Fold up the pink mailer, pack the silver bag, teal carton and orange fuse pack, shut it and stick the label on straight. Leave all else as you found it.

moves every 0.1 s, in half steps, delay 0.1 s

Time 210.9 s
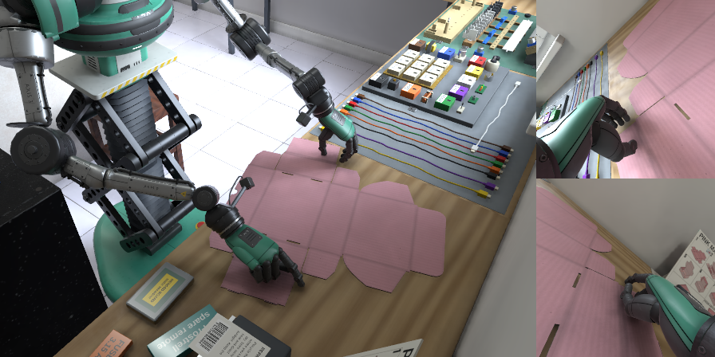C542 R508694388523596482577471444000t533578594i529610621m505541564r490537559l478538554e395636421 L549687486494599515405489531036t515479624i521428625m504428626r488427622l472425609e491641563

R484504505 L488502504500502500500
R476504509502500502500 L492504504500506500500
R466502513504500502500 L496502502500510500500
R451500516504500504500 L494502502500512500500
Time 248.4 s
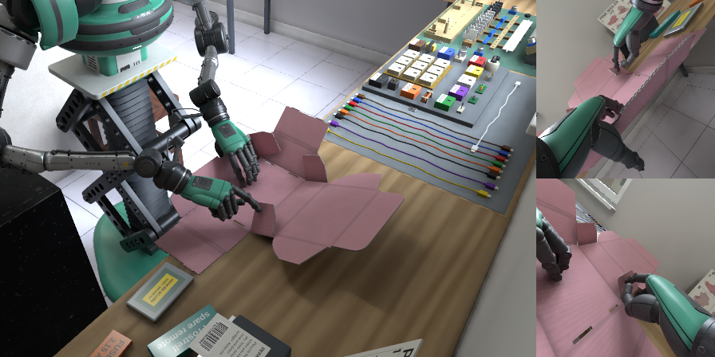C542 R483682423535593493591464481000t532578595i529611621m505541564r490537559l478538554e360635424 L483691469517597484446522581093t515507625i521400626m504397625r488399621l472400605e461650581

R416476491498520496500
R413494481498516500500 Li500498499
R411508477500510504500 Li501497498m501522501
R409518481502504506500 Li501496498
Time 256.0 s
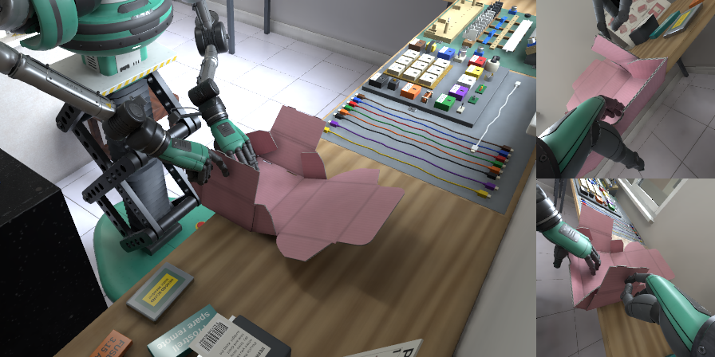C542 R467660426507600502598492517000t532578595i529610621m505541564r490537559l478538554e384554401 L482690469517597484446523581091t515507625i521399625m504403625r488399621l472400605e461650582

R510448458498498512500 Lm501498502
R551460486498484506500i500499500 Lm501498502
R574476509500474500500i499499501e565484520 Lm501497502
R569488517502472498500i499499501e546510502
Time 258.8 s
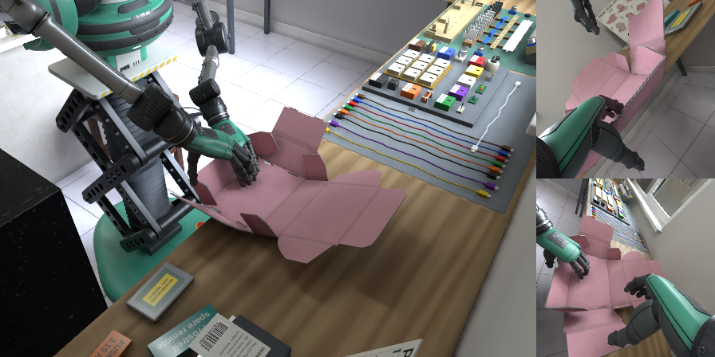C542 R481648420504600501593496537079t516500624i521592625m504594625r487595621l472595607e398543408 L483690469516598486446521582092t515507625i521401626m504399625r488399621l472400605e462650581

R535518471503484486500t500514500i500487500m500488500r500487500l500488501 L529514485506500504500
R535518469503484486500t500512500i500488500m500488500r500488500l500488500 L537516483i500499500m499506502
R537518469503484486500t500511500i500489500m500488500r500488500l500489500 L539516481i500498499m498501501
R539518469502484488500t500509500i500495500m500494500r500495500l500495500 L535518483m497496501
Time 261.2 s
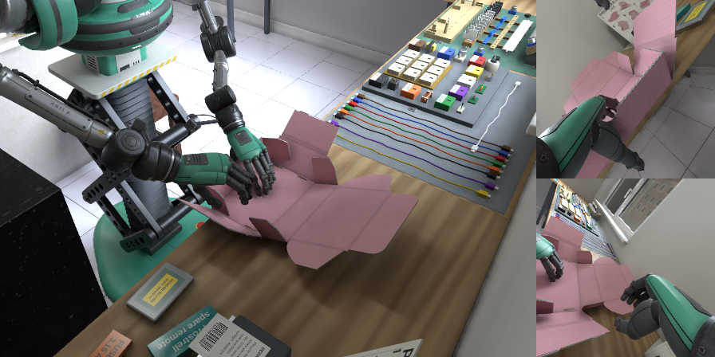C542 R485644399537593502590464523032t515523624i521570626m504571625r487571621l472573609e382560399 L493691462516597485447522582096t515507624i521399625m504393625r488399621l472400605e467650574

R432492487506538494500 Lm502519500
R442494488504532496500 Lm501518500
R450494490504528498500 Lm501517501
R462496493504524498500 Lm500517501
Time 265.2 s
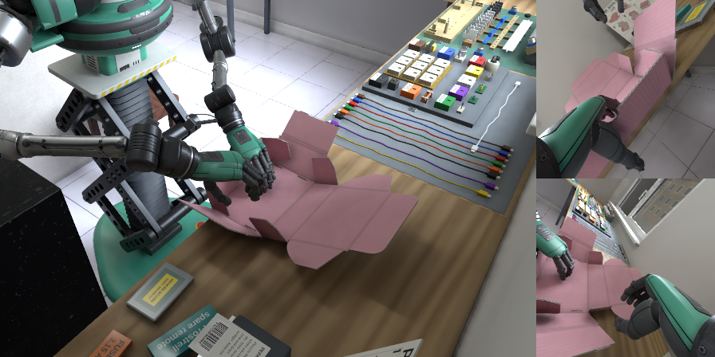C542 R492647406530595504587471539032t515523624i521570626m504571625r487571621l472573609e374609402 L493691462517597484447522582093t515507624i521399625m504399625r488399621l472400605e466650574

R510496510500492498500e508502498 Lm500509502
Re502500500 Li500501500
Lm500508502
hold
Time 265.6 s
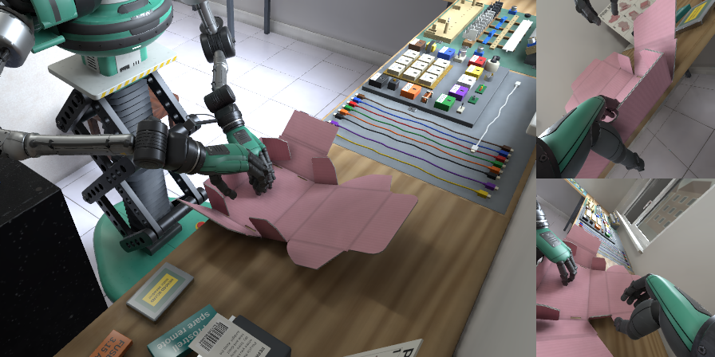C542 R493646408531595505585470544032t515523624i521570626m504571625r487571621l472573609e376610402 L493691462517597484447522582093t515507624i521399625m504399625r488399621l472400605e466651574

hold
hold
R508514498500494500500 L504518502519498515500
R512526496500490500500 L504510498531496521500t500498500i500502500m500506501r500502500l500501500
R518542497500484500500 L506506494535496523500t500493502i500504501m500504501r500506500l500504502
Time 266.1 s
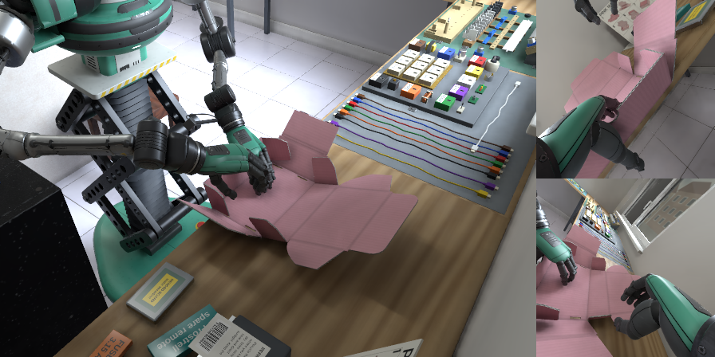C542 R494647408531595506584470545032t515523624i521570626m504571625r487571621l472573609e377610402 L493690462515598487447519582093t515507624i521399625m504399625r488399621l472400605e467651573

R524552497498480502500 L506506494535496525500t500485503i500508502m500504501
R524558497498478502500 L506506494535496525500t500488502i500506501
R524558497498480502500 L506508494535496523500t500497500i500503500m500501501r500502500
R522558499498484500500 L506510494537496523500t500502499i500502500e527490431
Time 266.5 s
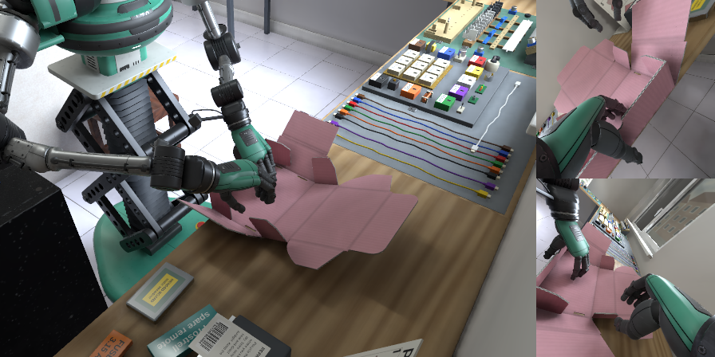C542 R497657408530595509577471557032t515523624i521570626m504571625r487571621l472573609e385616404 L494687460502600505443497582078t515496627i521403626m504402625r488404621l472404607e471651561

R522558501498488500500 L506512494535498523500t500500499i500503500m500501500r500502500l500501501e534484435
R522560501 L504516498525498517500t500496500i500504501m500501500r500503500l500502501e526486457
R522556503t500503500i500496500m500498500r500498500l500497500 Lm500502500
R516546503i500497500m500499500r500496500l500496500 L500522508512500506500t500498500i501502500r500503500l500502501
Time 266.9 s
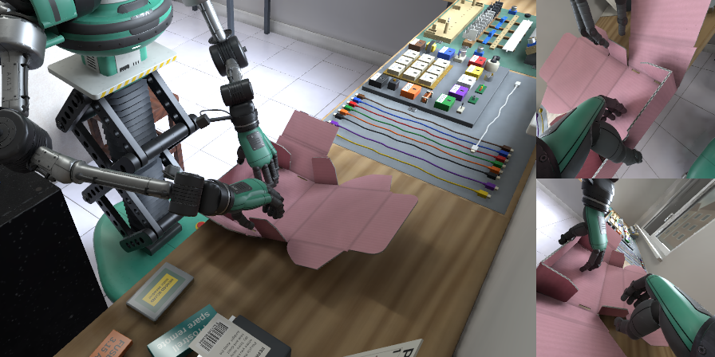C542 R501670409529595511572471564032t515523624i521570626m504571625r487571621l472573609e393621408 L494685458491597520443478579076t515497626i520406626m504404625r488406621l472406607e477648551

R512534502500500500500t501513497i500492498m500497499
R508518500t500502500i500499500m500497500
Rt500508498i500495498 Li500503500m500501500r500501500l500501501
Rt499496502i500502501m500500501 Lt500498500i500504501m500502500r500502500l500502501
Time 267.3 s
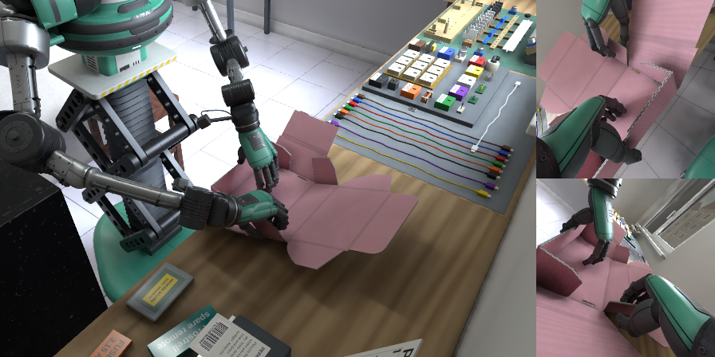C542 R504677410528595511572471564020t516532623i521564625m504568625r487567621l472569609e397623411 L494685458490597521443477579074t515495626i521406625m504406625r488409621l472407608e477648550

Rt500501500i500498500m499500500r500496500l500496500
Rt501510497i500494499m500497499r500494500l500494500
Rt500502500i500497500m500495500r500496500l500495500 Lm500501500r500501500
Rt499501501i500497500r500495500l500495500
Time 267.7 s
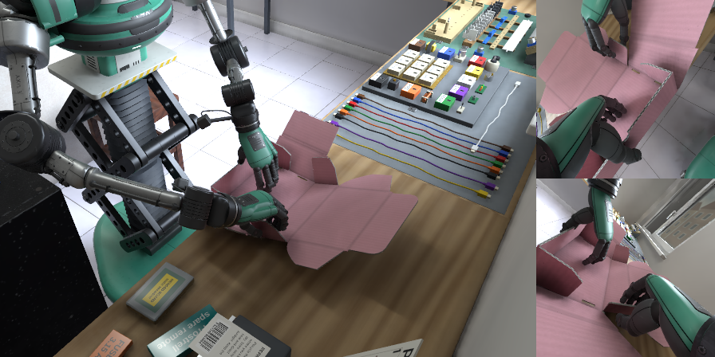C542 R504677410528595511572471564017t516532623i521563625m504567625r487564621l472566609e397623411 L494685458490597521443477579072t515494626i520406625m504407625r488411621l472409609e477648550

Rt499492502i500499501m500496501r501500500l500495500 Lt500501499i501503500
Ri500497501m500495500r500501500l500495500 Lt500503499i501502500
Ri500496500m500495500l501494500 Lr500501500l500501500
Ri500495500m500494500l501494500 Lt499501500i500504501m500501500r500503500l500503500
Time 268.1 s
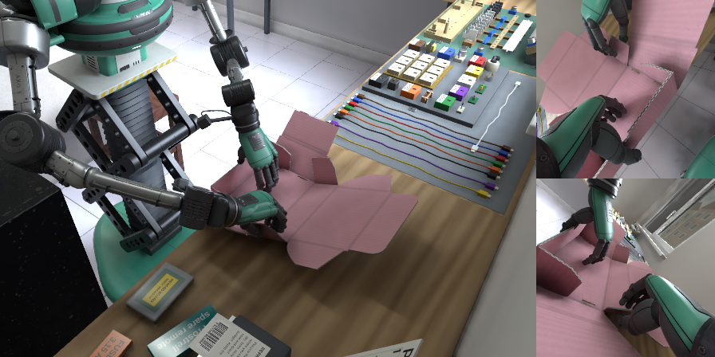C542 R504677410528595511572471564015t515530624i521559625m504561626r488562622l472560609e397623411 L495685458490597521443477579073t516495625i520406625m504408625r488411621l472409609e477648550

Ri500494500m500495500l500495500
Ri500495500m500495500l500497500 Ll500501500
Ri500495500m500494500
Rt501514497i500494497m500497498r500499500 Lt500500499
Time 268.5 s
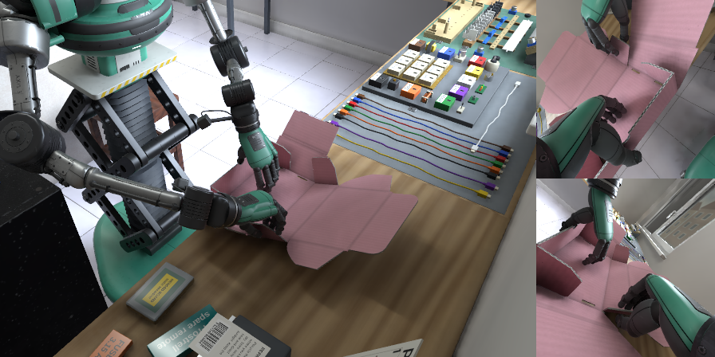C542 R504677410528595511572471564011t515528624i521553626m504555626r487563622l472554609e397623411 L494685458490597521443477579074t515497625i520406625m504408625r488414621l472412609e477648550

Rt502525492i499489495m500494497r500497499 Li501503501
Rt504532487i498485492m500493495r500496499l500496500
Rt503526489m501489494 Lt500501500
Ri498487494m501487494
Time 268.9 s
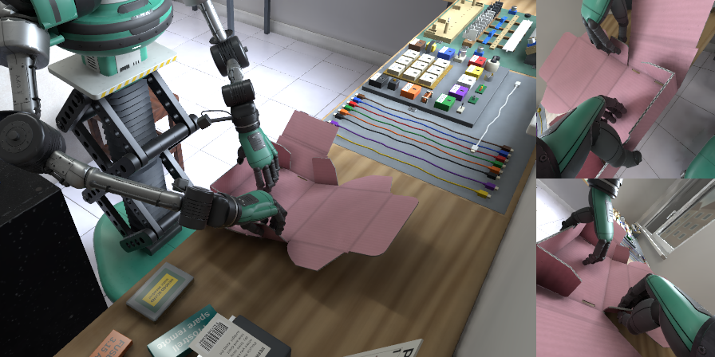C542 R504677410528595511572471564000t515536623i522548624m504554626r487561621l472553609e397623411 L495685458490597521443477579074t515497624i521406625m504409625r488414621l472412609e477648550

Rm501487493r501497499
hold
Ri499486493m502487493
R500500496
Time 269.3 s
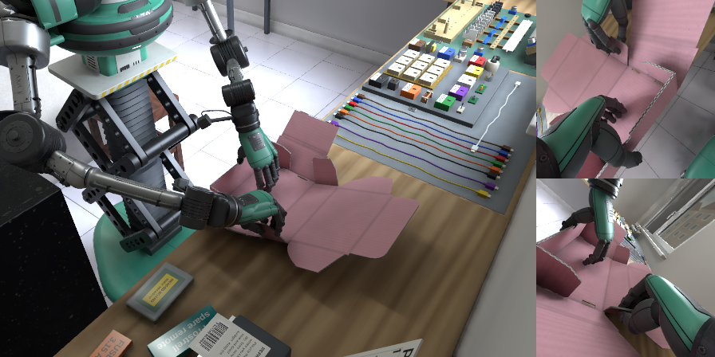C542 R504677410528595511571471564000t513536623i520547624m502554626r488559620l472549609e397623411 L495685458490597521443477579075t515498624i521406625m504409625r488414621l472412609e477648550

R498500500494500498500
R494500506488498492500t506525489r500499500
R489500514482496487500
R485500517479494483500e456498492
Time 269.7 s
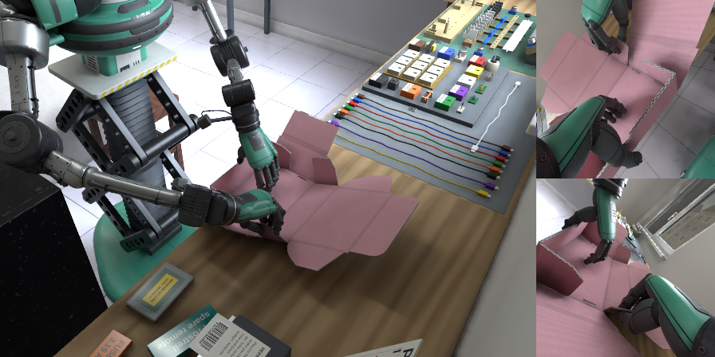C542 R503677410531595507570472566000t513536623i519547624m506552625r488559620l472549609e395624410 L495685458490597521443477579075t515498624i521406625m504409625r488414621l472412609e477648550

R483502519475494481500
R483504521475494481500t507525490m499490495r500499500
R483508523477492481500
R481512523477492481500
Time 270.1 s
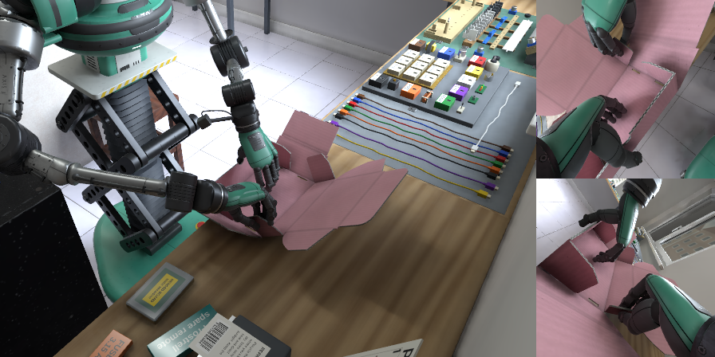C542 R500676414544589492564475573000t513536623i519548624m506551625r488558620l472549609e385624409 L495685458490597521443477579075t515498624i521406625m504409625r488414621l472412609e477648550

R479516525477492481500
R479522525479492481500
R479528525479492483500
R481534527479494483500
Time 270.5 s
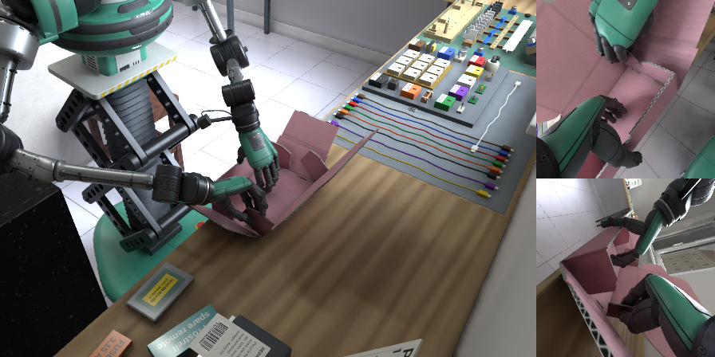C542 R497678418558579480556480581000t514537623i519548624m506551624r488557620l472549609e376625410 L495685458490597521443477579075t515498624i521406625m504409625r488414621l472412609e477648550

R483534523481496485500i500483492m499492496r500499500
R487530518486496491500
R494522510
hold
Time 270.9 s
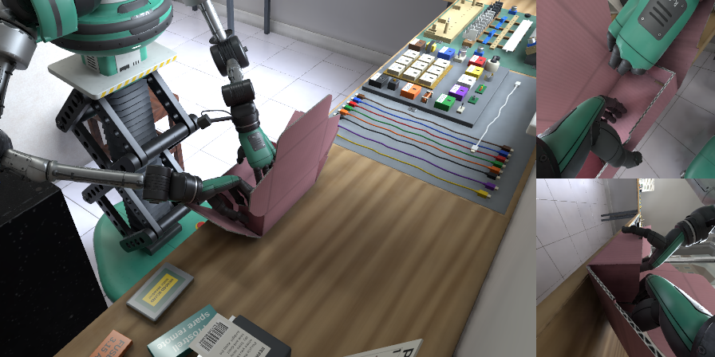C542 R494681422567568470551486585000t514538623i520549625m504550624r488557620l471549609e371627413 L495685458490597521443477579076t515498624i521406625m504409625r488414621l472412609e477648550

R498512502502500502500
Rt507524489i498482490m501494497r500499500l503500500
hold
hold
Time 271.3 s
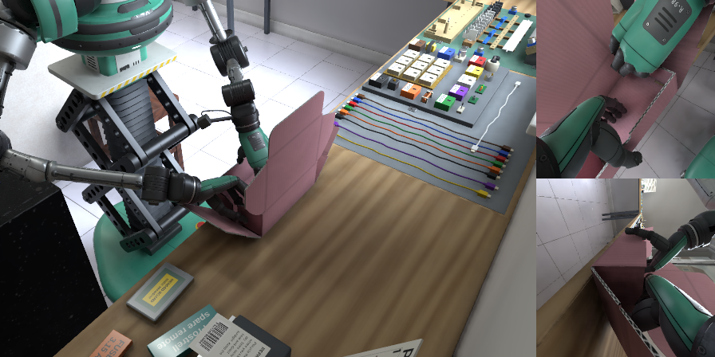C542 R493682422568566470551487585000t514537623i521549625m504550624r488556620l471549609e370627413 L495685458490597521443477579075t515498624i521406625m504409625r488414621l472412609e477648550

R502510502502502506500
R502508502
R500508502496502500500
R500512502492502492500 L498520508
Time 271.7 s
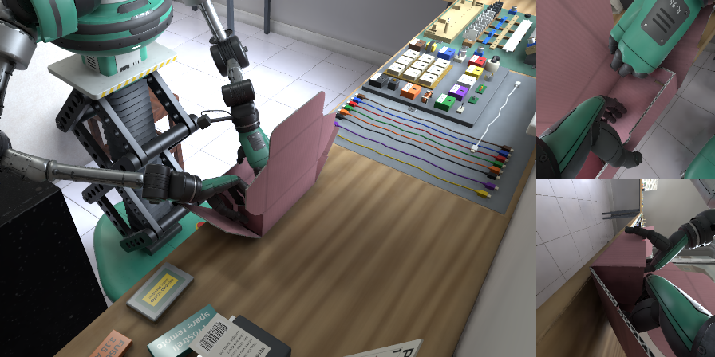C542 R494682422568567468552488585000t515537623i522549625m504550624r488555620l471549609e371627413 L495685458490597521443477579076t515498624i521406625m504409625r488414621l472412609e477648550

R498512504490502488500 L496504512504500500500t500501500i500501500m500498500r500497500l500497499
R498512502488502488500 L491488516494502494500t500505500i500497500m500495500r500491501l500494498
L492470512488502490500t500507500i500496500m500493500r500487500l500490496
L494454510484504489500t500495500i500504500m500504500r500504500l500506501
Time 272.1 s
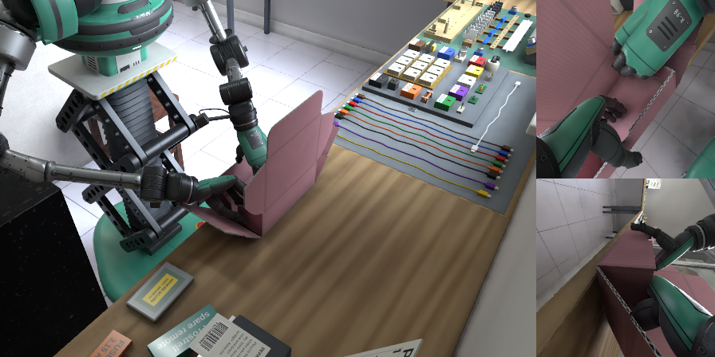C542 R494682422573558463552489585000t515538623i522549625m504550624r488555620l472549609e368628414 L494684460493598519443480580078t515499624i521406625m504407625r488411622l472410608e477649553

R500510502498500500500 L503432518484514493500t500487500i500512500m500512500r500510499l500515502
L517414531486528499500t500487500m500512500l500519503
Rt506523490i497481490m500494497r500499500l500499500 L534420541488538502500t500488500i500512500m500512500r500510500l500508501
L548438550492542502500t500489500i500512500m500512500r500512500l500505500
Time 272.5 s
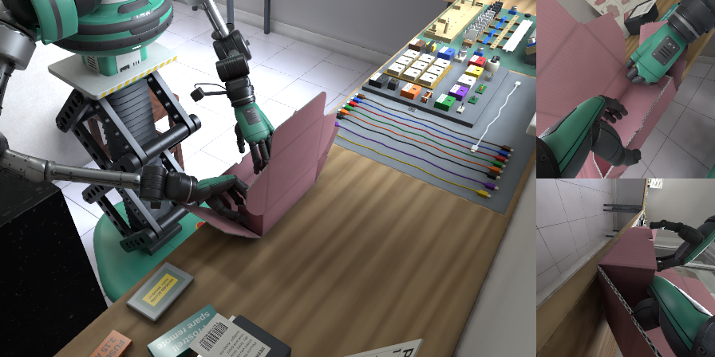C542 R494682422573557462552490585000t515538623i522549625m504550625r488555620l473549609e368628414 L495670464499600507451493587063t515492624i521414625m504414625r488415621l472420609e479648561

L560456556496544502500t500489500i500512500m500512500r500511500
L568466559496544502500t500499500i500501500m500501500r500505500l500501500
L572472559498544502500t500489498i500506499m500503499r500502500l500501500
L574476559498544500500t500498500i500502500m500502500
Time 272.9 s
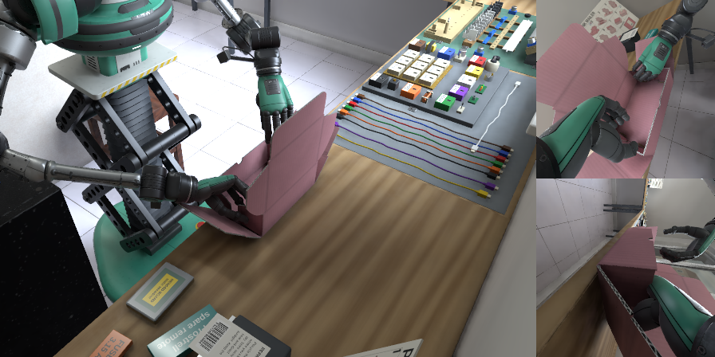C542 R494682422573557462552490585000t515538623i521549625m504550625r488555620l472548609e368628414 L506659475500600502480498598040t515481624i521426625m504426625r488427621l472425609e489640575

L576480563496542500500t500494499i500505499
Rm501495498r500499500l500501500 L577488571492538502500t501485497i500509499m500506499
L577502575486530503500t500498500i500501500m500501500
L577516579480524505500t500504501i500498501e486488544
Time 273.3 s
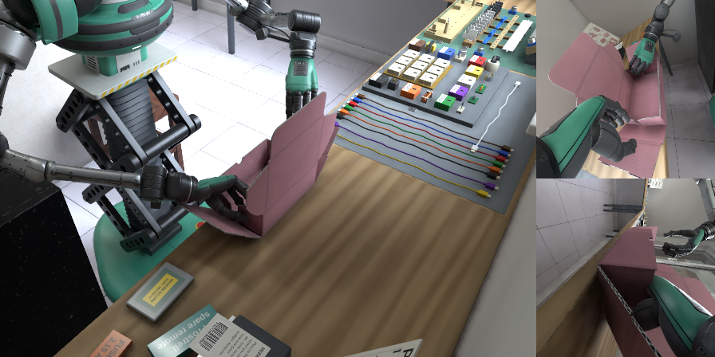C542 R494682422573557462552490585000t515538623i521549625m504550625r488555620l472548609e368628414 L520655487500600499508501600033t515477624i521429625m504428625r488427621l472425609e495631586

L575526579478518505500e479498533
L571532577474514505500
L560540564468510507500
L544552550464506511500
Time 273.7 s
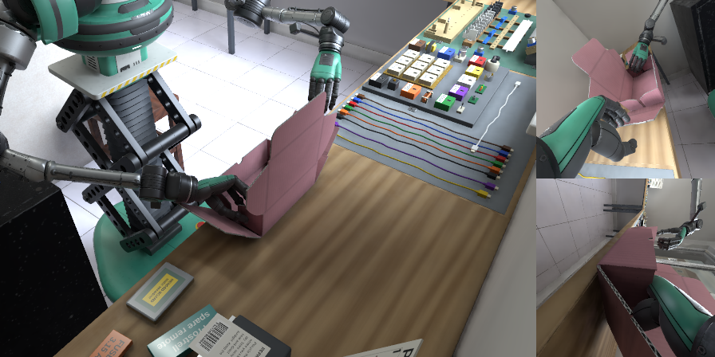C542 R494682422573557462552490585000t515538623i521549625m505550625r488554620l472549609e368628414 L538659505495598481524519595033t515477624i521429625m504429625r488427621l472425609e491630593

L525558529462502511500
L510558512462498511500
L502550502468498509500
Rt507522490i497480489r500499500 L500536500478498505500
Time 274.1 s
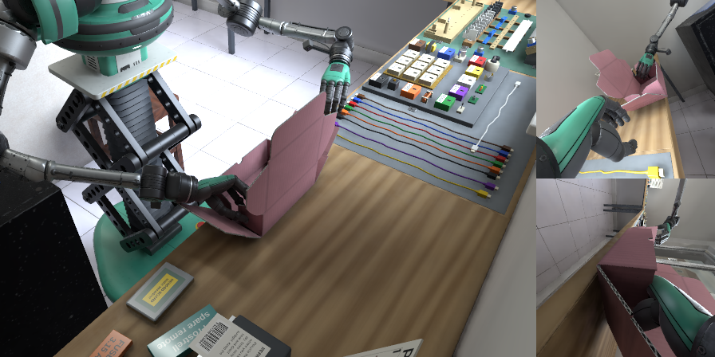C542 R494682422573557462552490585000t515538623i521549625m505550625r488554620l472549609e368628414 L544670512488588454523548585034t515478624i521429625m504429625r488427621l472425609e485636590

L502518500488498502500
L500508500
hold
hold
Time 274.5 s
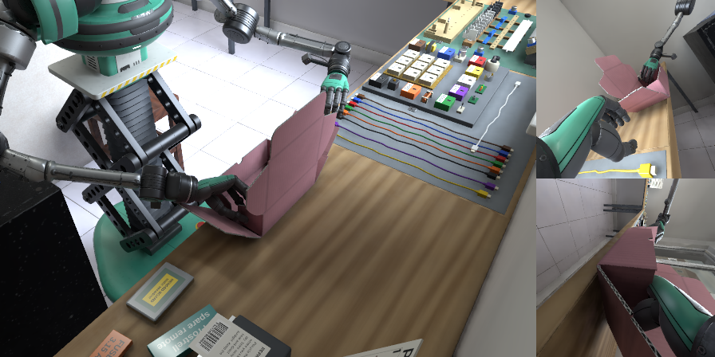C542 R494682422573557462552490585000t515537623i521549625m505550625r488553620l472549609e368628414 L544675512487582444520558579034t515478624i521429625m504429625r488427621l472425609e483639587

hold
hold
L500498500
hold
L500500500
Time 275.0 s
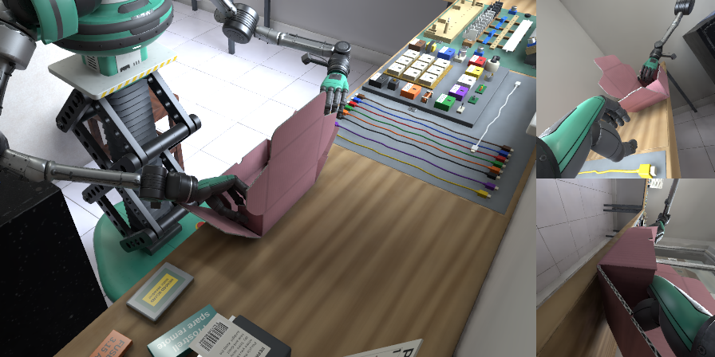C542 R494682422573557462552490585000t515537623i521549625m505550625r488553620l472549609e368628414 L544675512487582444520557579034t515478624i521429625m504429625r488427621l472425609e483639587

hold
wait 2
R498510502500500500500t507525489i497478488m500495497r500499500 L485500481498500502500
Rt507528488i497476487m500492497 L467500463496498502500
R500510502 L460500454494496502500
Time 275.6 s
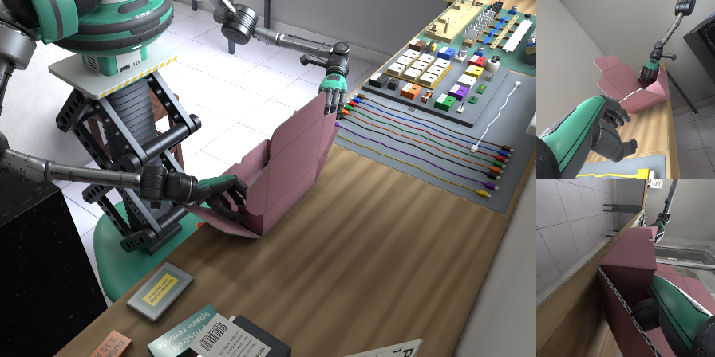C542 R494682422573557462552490585000t515537623i521549625m505550625r488552620l472549609e368628414 L542675509486581444520558579034t515478624i521429625m504429625r488427621l472425609e483640587

R500510502500500502500i497476487m500493497r500498499 L462496457492496502500t500503500i500497500m500497500r500498500l500498500
L468484459494502502500t500508500i500492500m500492500r500493500l500493500
L471472463494506502500
R500510500502500500500t508530486i497476486r500499500 L475466465494508502500
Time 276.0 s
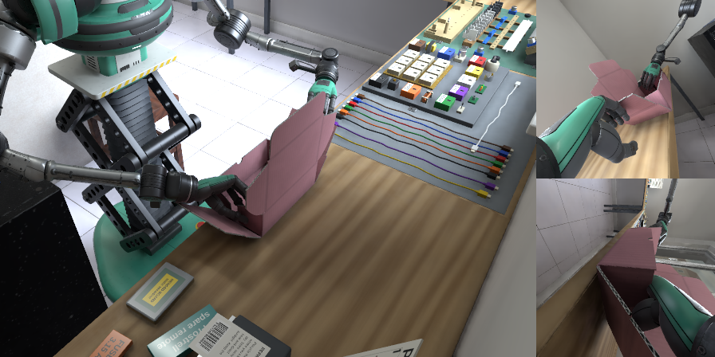C542 R494682422572558462552490585000t515537624i521548625m504549625r488551620l472549609e368628414 L534672500486579440519562576043t515482624i521424626m504424625r488423622l472421609e477643586

L473468465496510502500t500501500i500499500m500499500r500499500l501499500
L474474457500514500500t500504500i500497500m500496500r500497500l501497500
L472484451502520498500i500497500
L472488449504524498500t500503500
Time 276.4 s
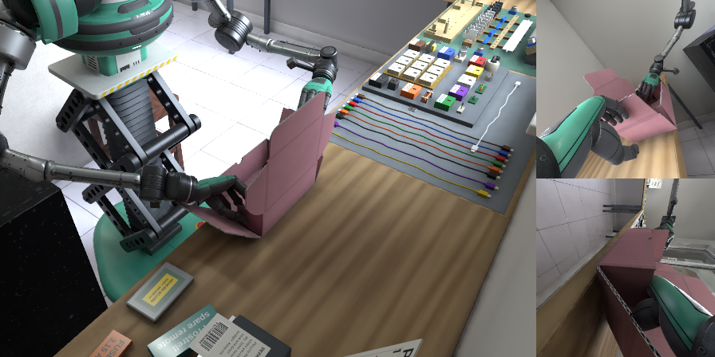C542 R493682422572558462552490585000t515537624i521548625m504549625r488551620l472549609e368627414 L528666492480578440525563573052t515487624i521420626m504420625r488419621l473417609e478644583

L472492449504524500500i500498500m500498500r500498500l500499500
L472502451502520500500t500501500i500498500m500498500l500498500
L472512451502518500500
L474518451500518500500l500499500
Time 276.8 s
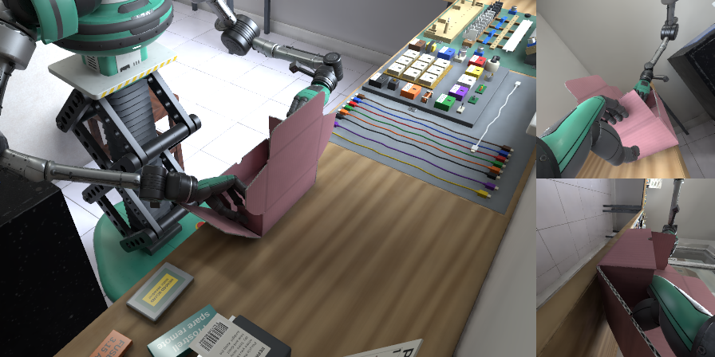C542 R493682422573558462552490585000t515537624i521548625m504549625r488551620l472549609e368627414 L521666481471579446537562569056t515489624i521418625m504417625r488417621l473414609e484643575

L474520453502518498500
L479526463506512494500i501496500r500499500
L487530477514504491500t500498500i501500500m500503500r500502500l500502500
L492530488521500487500t500496500i500503500m500501500l500503500
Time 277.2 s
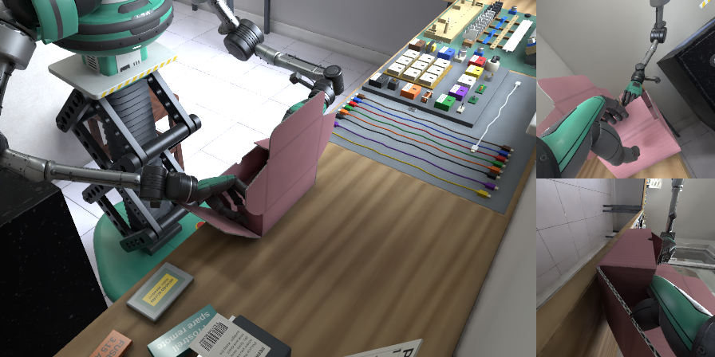C542 R493682422573558462552489585000t515537624i521548625m504549625r488551620l472549609e368627414 L517670473467581452546558567057t515489624i521417625m504417625r488416621l473414609e487643567

L494530490525498483500t500489499i499507499m500502500r500506500l500507500
L496532492525498483500t501481498i499511499m500504500r500506500
L498534494525500483500t501489499i500506500m500502500
L500532496523500485500t500497500i500504500m500503500r500505500l500505500
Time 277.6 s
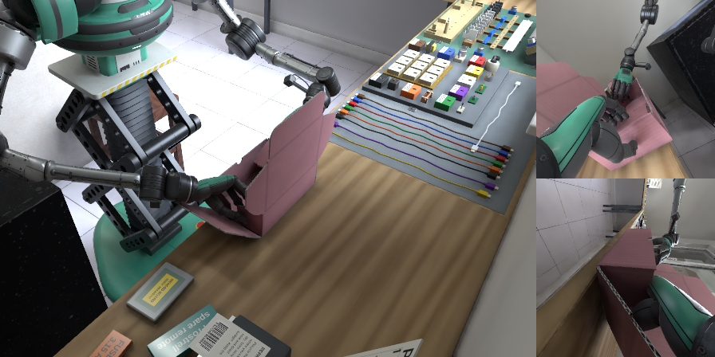C542 R493682422572558462552490585000t515536624i521548625m504549625r488551620l472549609e368627414 L516677472477591466551541576041t515478623i521424625m504420625r488422622l473421609e488642567

L500530496521500487500i500503500r500504500
L502526498519500487500t500499500i500505500m500504500r500505500l500505500
L504518502516500489500t500498500i500505500r500501500
L504512504514500491500t500496500i500505500m500503500r500501500l500503500
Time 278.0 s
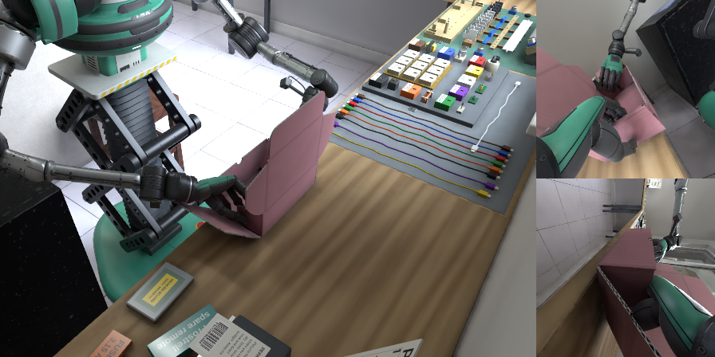C542 R493682422573558462552489585000t515537624i521548625m504549625r488551620l472549609e368627414 L516683472487597481555524580037t515477624i521426625m504423625r488427622l473426609e490641566

L504508504512498490500t500495500i500505500m500503500r500501500l500503500
Rt508529487i497475486m500495498r500498499 L504506506510500492500t500494499i500506499m500504500l500503500
L502502508506500494500t500493499i500507499m500504500l500503500
L502502504t500493499i500508499m500504500r500502500l500503500
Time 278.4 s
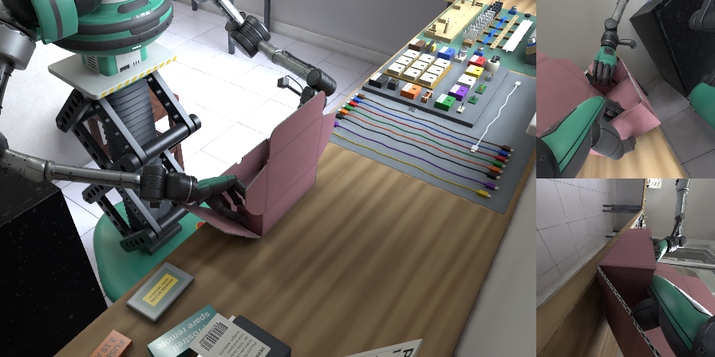C542 R493682422572558462552489585000t515536624i521548625m504549625r488551620l472549609e368627414 L517684474492599489556514582028t516471623i521429625m504427625r488428622l472429609e492640566

L502502502502500500500t501493498i500509498m500504499l500503500
Lt501493498i500510498m500505499l500503500
Lt501492498i500511498m500505499r500502500
R502500500 L502500500t501491497
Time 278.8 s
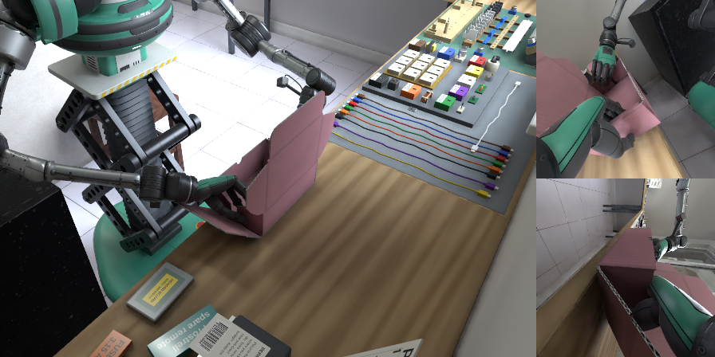C542 R493682422572558462552490585000t515536624i521547625m504549626r488551620l472549609e368627414 L517684474493599490556513582022t516467622i521430625m504429625r488429622l472432609e492640566

Lt501489497i499511498m500504499r500502499l500502500
R502502500 Lt501487496i499512497m500505499r500503499
Lt501486495
Lt501484495i500513497m501505499r500501500l500502500
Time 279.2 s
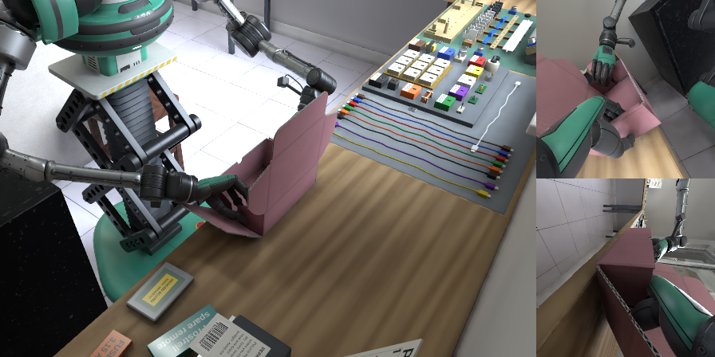C542 R494681422572558462552490585000t515536624i521547625m504549626r488551620l472549609e368627414 L517684474493599490556513582020t516467623i521432625m504431625r488431621l472434610e492640566

Lt501483494r500501500
R498506502 L500504502t502482494i500514497m500505499
R498510504 L500504504t502480493i499515496m500506498r500502500l501502499
R498510502500502502500 Lt502479492
L500506504t502478491i499517495m500507498
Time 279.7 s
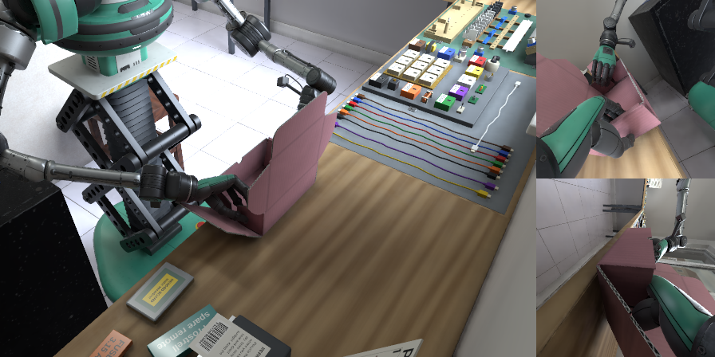C542 R494681422573557462552490584000t515536624i521547625m504549626r488551620l472549609e368627414 L517684474493599489556513582020t516467623i521433626m504431625r488431621l472434609e492640566

R498508502 L500506504494500504500
L502504504488500510500t503476491i500518495m500508498r500503499l500501500
L502504504486500511500t503475490i500518494
L500504504486500509500
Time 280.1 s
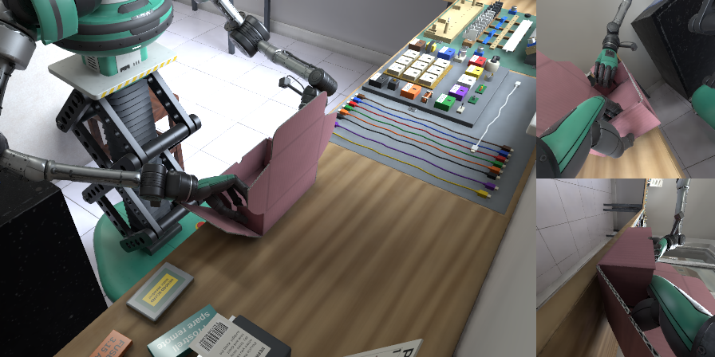C542 R493681422572558461553490584000t515536624i521547625m504549626r488551620l472549609e368628414 L517684475489598484556520581018t515466623i521433626m504432625r488432621l472433609e491640567

R498508502 Lt503475489i499519494m501508497
hold
Lt503474488i500518494m501507497r500503500l500503500
hold
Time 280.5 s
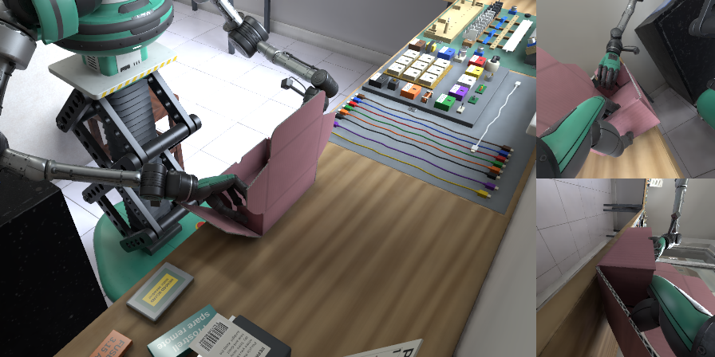C542 R493682423572558462553490584000t515536624i521547625m504549626r488551620l472549609e368628414 L517684475486597479555525580011t516463622i520437625m504436624r488434621l472434609e490641568

hold
Lr500503500l500504499
Lt502475488i498516494m500505499
L498500496498500502500t502475488m500505499r500503500l501504499
